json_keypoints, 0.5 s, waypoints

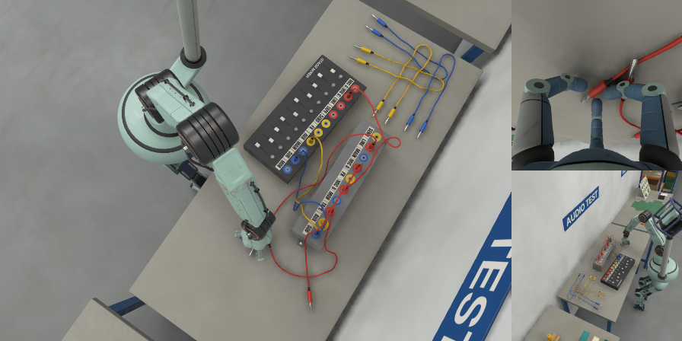R 418 -200 859, 8 -19 -98, 96 29 2, 26, tips 0 -23 133, 10 13 127, -20 12 133. Base. Camera 433 -218 2143, -11 17 -98, 84 54 0
{"arm": {"points": [408.3, -177.0, 976.4, 395.9, -206.6, 858.5, 439.9, -193.5, 859.6], "thumb": [0.0, -23.1, 132.9], "index": [10.1, 13.4, 127.1], "middle": [-19.9, 11.6, 132.8]}, "base": [0.0, 0.0, 0.000]}

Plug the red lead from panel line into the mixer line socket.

{"arm": {"points": [399.3, -178.4, 967.4, 382.5, -211.1, 850.2, 432.8, -196.0, 850.5], "thumb": [0.0, -23.4, 133.2], "index": [23.1, 11.1, 134.2], "middle": [-19.8, 11.6, 132.9]}}
